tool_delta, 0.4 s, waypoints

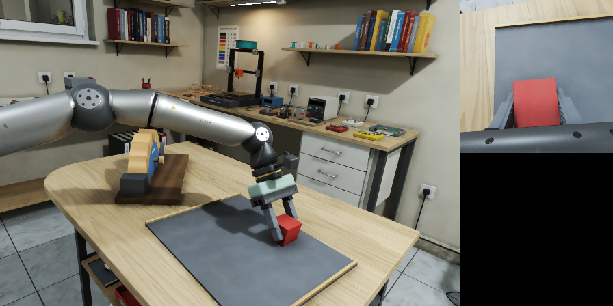R 151 375 592, 34 84 -42, -78 0 -63, 49. Base. Camera 406, 2 32 95, 100 -6 0

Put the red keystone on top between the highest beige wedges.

R491506456506498490490 B500500500
